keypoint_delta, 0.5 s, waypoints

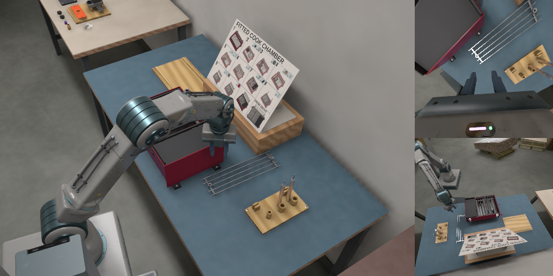R 37 1030 877, 0 100 -1, 100 -1 -9, 35. Base. Camera 1252, 0 74 68, 100 0 0

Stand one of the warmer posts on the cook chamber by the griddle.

R669490443529498553509498499 B500500500
